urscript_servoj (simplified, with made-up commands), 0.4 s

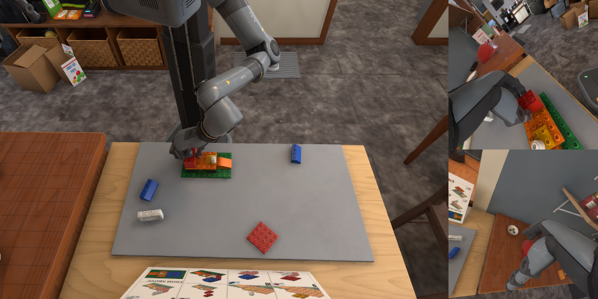R joints 97 40 -50 89 -112 102 -117, 526 43 476, 0 0 -100, 100 0 0, 96, tips 17 -13 122, 29 106 123, 6 107 125, -18 107 121. L joints -13 37 11 120 74 -87 -56, 409 324 78, 1 -3 -100, -40 92 -3, 29, tips 16 -24 123, 26 -70 124, 6 -70 124, -14 -43 57. Torso joints 753. Base. Camera 768 633 743, -51 -27 -81, -45 89 -2
right: servoj([1.6976, 0.7013, -0.8728, 1.5584, -1.9596, 1.7869, -2.0452])
right: rq_move(0)
right: set_thumb([0.017, -0.013, 0.122])
right: set_index([0.029, 0.106, 0.123])
right: set_middle([0.006, 0.107, 0.125])
right: set_ring([-0.018, 0.107, 0.121])
left: servoj([-0.2263, 0.6413, 0.1909, 2.0975, 1.2842, -1.5108, -0.9707])
left: rq_move(177)
left: set_thumb([0.016, -0.024, 0.123])
left: set_index([0.026, -0.070, 0.124])
left: set_middle([0.006, -0.070, 0.124])
left: set_ring([-0.014, -0.043, 0.057])
set_torso([0.753])
set_base([0.000, 0.000, 0.0000])

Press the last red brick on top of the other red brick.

left: servoj([-0.2266, 0.6419, 0.1909, 2.0997, 1.2840, -1.5116, -0.9688])
left: rq_move(163)
left: set_thumb([0.016, -0.021, 0.123])
left: set_index([0.026, -0.074, 0.124])
left: set_middle([0.006, -0.074, 0.124])
left: set_ring([-0.013, -0.042, 0.059])
set_base([0.000, 0.000, -0.0003])
